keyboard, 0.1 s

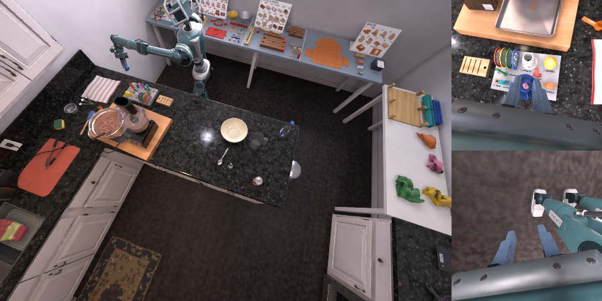R -229 1795 1783, 3 96 -27, 6 -28 -96, 40. L -900 1084 1179, 3 81 -59, -91 26 32, 21. Base. Camera 2273, 2 94 33, 100 -2 0

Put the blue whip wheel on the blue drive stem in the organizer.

L> a3 f22 s2 k1 q5 j3 x9
